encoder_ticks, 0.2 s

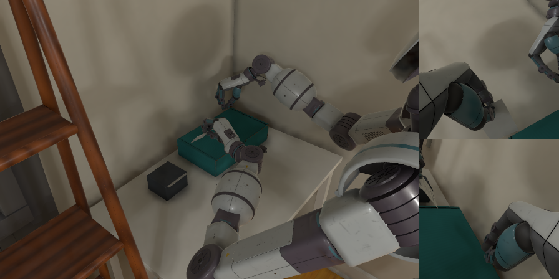R joints 62 26 -9 77 55 -74 -33, 891 -299 188, 17 12 -98, 77 60 21, 0, tips 17 49 152, 30 63 154, 6 64 155. L joints 62 24 -69 104 -46 -60 87, 789 -80 204, 85 -12 -51, -51 6 -86, 0, tips 22 -52 151, 30 -67 153, 6 -69 152. Torso joints 496. Base. Camera 7 776 999, 55 -60 -58, -74 -67 -1
2751,2341,1945,2924,2675,1208,1669,0,17,49,152,30,63,154,6,64,155,2755,2323,1260,3228,1520,1360,3035,0,22,-52,151,30,-67,153,6,-69,152,496,0,0,2048

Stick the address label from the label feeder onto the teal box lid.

2751,2341,1945,2924,2675,1208,1669,0,17,50,151,30,62,154,6,63,154,2759,2286,1253,3204,1514,1346,3027,0,22,-62,147,29,-60,150,7,-65,150,496,0,0,2048
